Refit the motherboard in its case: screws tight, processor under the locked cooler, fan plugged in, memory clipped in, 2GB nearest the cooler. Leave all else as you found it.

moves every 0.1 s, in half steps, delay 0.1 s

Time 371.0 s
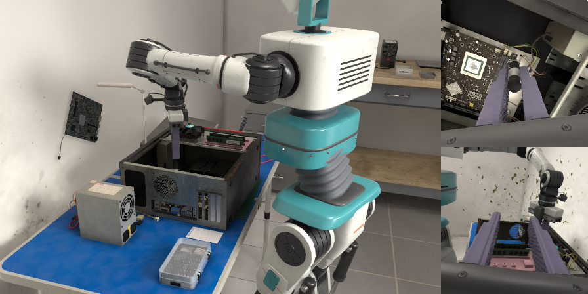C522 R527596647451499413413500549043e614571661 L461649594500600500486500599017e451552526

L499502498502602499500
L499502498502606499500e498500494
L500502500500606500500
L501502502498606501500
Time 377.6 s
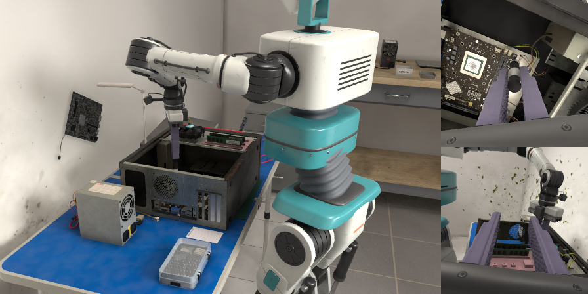C522 R527596647451499413413500549043e614570661 L461649594500600501480500598017e451551525

L500502500500544500500
L502502499501584502500
L500502500500602500500
L500502500500604500500
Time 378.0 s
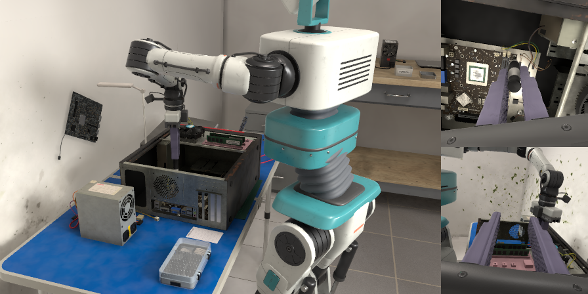C522 R527596647451499413413500549043e614570661 L461649594500600501513499599017e451551525

L500502500500604500500
L500502500500606500500
L502502499500606500500e501502502
L502502499500604500500
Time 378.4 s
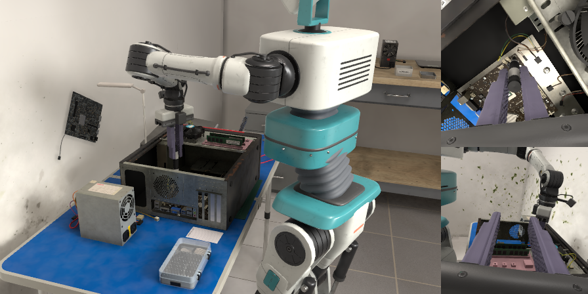C522 R527596647451499413413500549043e614570661 L461649594500600500580500560017e450553525

L500502500500604500500
L499502498500606500500
L499502498500606500500
L501502498501606502500
